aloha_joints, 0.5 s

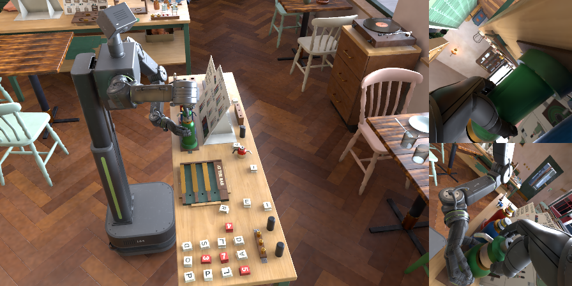R joints 110 31 -134 128 71 -17 17, 348 -16 212, 0 1 -100, 6 100 1, 39, tips 7 13 104, 20 64 105, 5 64 105, -9 36 47, -18 35 43. L joints 29 32 -106 108 -80 -61 22, 350 -17 111, 100 -2 0, 2 100 0, 65, tips 12 -1 105, 18 -78 106, 3 -79 105, -10 -79 102, -23 -79 90. Torso joints 809. Base. Camera 308 -1495 1312, 9 74 -66, 99 -13 -1
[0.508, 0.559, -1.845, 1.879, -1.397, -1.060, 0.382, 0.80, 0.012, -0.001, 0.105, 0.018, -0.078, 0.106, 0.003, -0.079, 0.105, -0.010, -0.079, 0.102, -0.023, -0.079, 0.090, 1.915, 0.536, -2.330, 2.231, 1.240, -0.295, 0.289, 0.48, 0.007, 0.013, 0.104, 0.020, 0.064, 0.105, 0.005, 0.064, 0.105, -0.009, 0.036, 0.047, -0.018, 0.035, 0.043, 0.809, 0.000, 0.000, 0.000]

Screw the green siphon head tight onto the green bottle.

[0.503, 0.553, -1.841, 1.876, -1.392, -1.067, 0.375, 0.62, 0.015, -0.033, 0.102, 0.018, -0.062, 0.106, 0.003, -0.071, 0.105, -0.010, -0.074, 0.103, -0.023, -0.079, 0.090, 1.767, 0.637, -2.167, 2.291, 0.969, -0.519, 0.613, 0.29, 0.023, 0.050, 0.090, 0.018, 0.047, 0.101, 0.004, 0.047, 0.099, -0.009, 0.036, 0.046, -0.018, 0.035, 0.043, 0.809, 0.000, 0.000, 0.000]
